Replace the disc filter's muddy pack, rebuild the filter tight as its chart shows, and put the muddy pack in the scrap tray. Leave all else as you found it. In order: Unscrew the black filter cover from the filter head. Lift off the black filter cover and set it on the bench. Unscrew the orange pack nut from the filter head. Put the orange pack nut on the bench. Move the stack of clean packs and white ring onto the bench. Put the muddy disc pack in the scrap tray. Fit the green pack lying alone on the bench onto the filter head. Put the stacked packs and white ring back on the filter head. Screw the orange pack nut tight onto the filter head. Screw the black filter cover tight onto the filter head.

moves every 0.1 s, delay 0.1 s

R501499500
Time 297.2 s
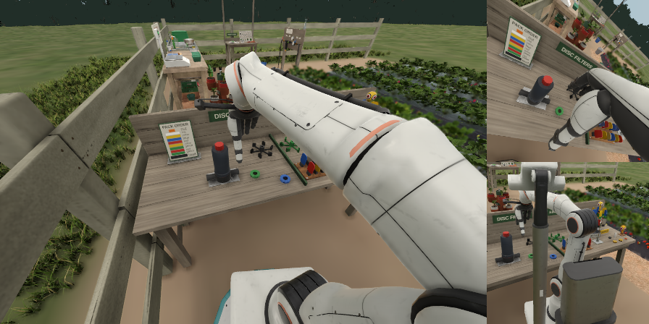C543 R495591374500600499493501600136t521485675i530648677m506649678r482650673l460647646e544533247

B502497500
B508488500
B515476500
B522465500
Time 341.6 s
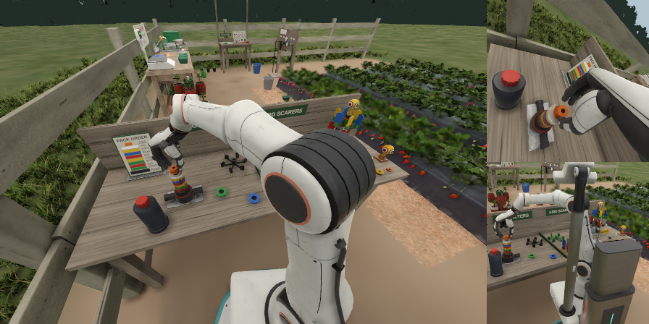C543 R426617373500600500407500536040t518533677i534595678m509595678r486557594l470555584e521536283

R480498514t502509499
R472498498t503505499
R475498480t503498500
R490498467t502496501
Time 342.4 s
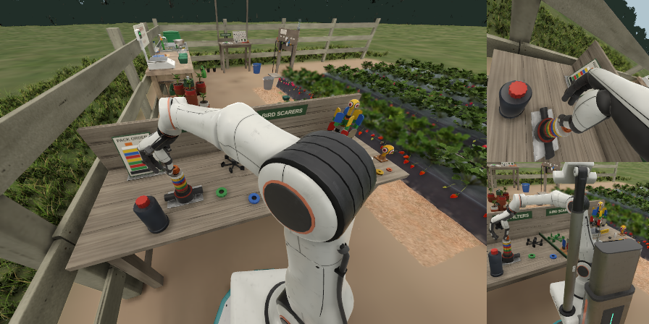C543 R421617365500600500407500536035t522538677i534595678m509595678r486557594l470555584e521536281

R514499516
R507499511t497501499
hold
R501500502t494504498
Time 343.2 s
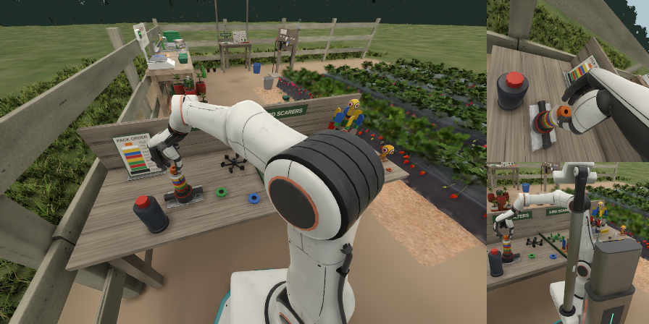C543 R426617369500600499407500536040t522534677i534595678m509595678r486557594l470555584e522536282

R504498500t499503499i500495500m500495500
R510496498t500502500
R511495498t501501500i500495500m500495500
Ri500495500m500495500
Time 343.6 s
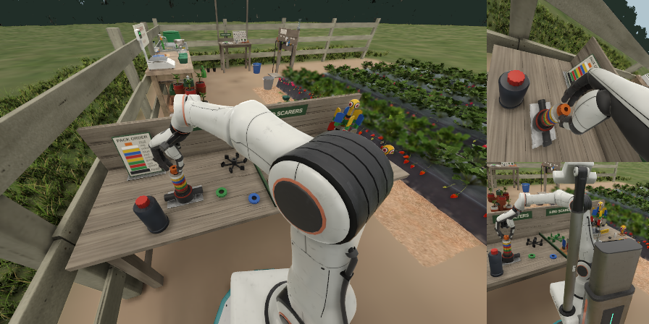C543 R428616368500600500407500536033t520536677i534590678m509591678r486557594l470555584e524535280

Ri500495500m500499500
R501500499t501506499i499497499m499497499r500500499
Rt501519495i498492497m499492496r499500496l501501497
Rt503531491i498486495m499486494l501501496
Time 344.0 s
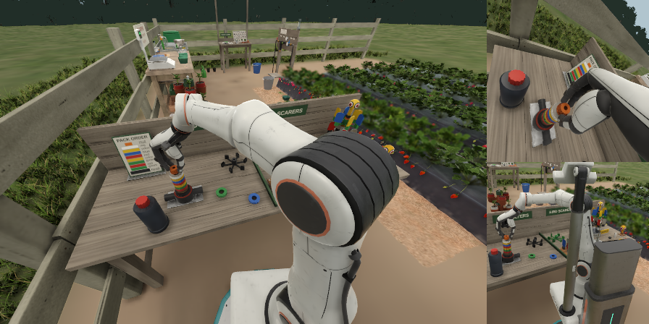C543 R429616368500600500407500536028t522539676i534588678m509590678r486557593l470555584e524535280

R502499499500495500500t503534487i497482493m499483492r500500496
R502497499500488500500t503531489r500500496l501501496
R502496499500483500500t503531488i497480493m499482492r500501496
R501495500500482500500r500501496l501501497
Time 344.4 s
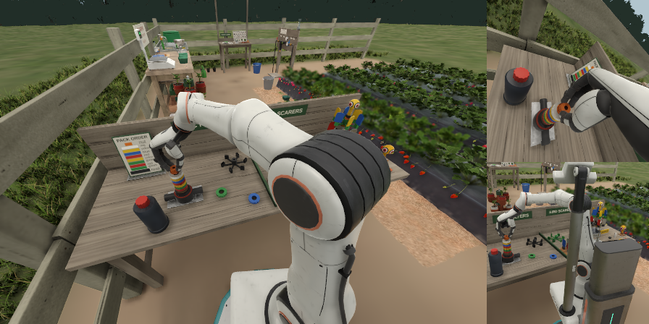C543 R429616368500600500403500525019t522547675i533587678m508588677r486557588l470557579e524535281

R501495500500479500500t503531488r500501496l500501497
R502495499500475500500m500483493r500501496l500501497
R502496499499472500500
R501500500499472499500m501485494r499501497l500501497
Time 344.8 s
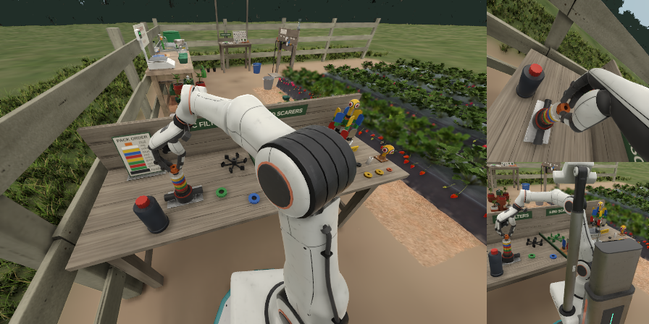C543 R429615368500600501400500496018t522547675i535586678m507586676r486558584l470558576e520538289

R501500501499472499500
R501500500499472499500r499502497
R501501499499472499500
R501501499499472499500
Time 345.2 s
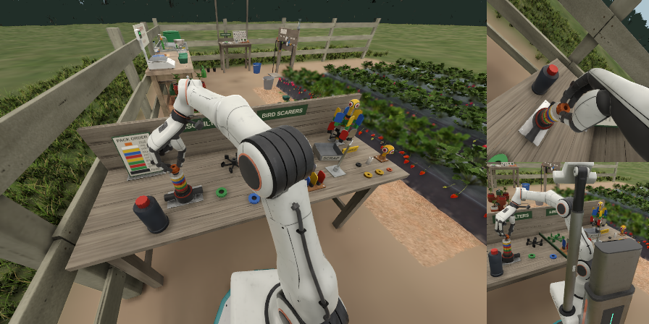C543 R429614368500600501413500450018t522547675i535586678m509586677r485560580l469559573e513545300

R501501499499479499500
R501500499498491499500
R502500499
hold
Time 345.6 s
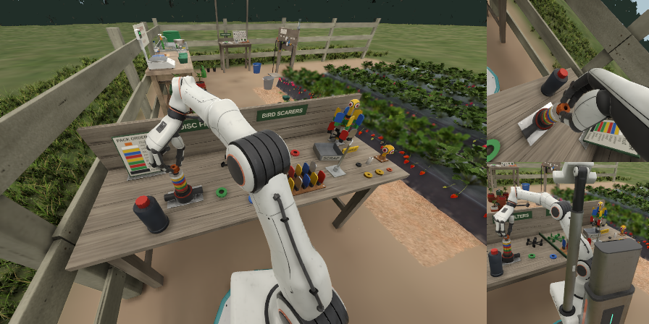C543 R429614368499600500428500431018t522547675i535586678m509586677r485560580l469559573e507552308

hold
R502493499500502499500
R502485498500504499500
R504474496500507500500
